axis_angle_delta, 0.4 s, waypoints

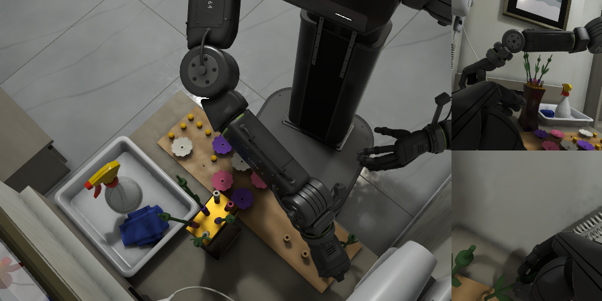R 466 244 900, 0 -1 -100, 46 89 0, 8, tips 14 32 103, 18 53 104, 3 53 103, -8 34 56, -18 33 50. L 196 201 925, 15 -87 -47, -91 6 -40, 81, tips 13 11 103, 17 -89 104, 3 -90 106, -11 -90 102, -24 -88 86. Base. Camera 687 201 1912, -29 -25 -92, -52 85 -6

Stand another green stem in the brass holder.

right position: -3.4 -10.5 12.7; rotation: 0.29 -0.69 0.66 8.8; gripper: 0.0; thumb: 0.0 0.9 -0.3; index: -0.1 -0.4 -0.1; middle: 0.0 -0.4 -0.2; little: 0.0 0.0 0.0
left position: 0.0 0.0 0.0; thumb: 0.0 0.1 0.0; index: 0.0 0.0 0.0; middle: 0.0 0.0 0.0; little: 0.0 0.0 0.0
base: 0.0 0.0 0.0
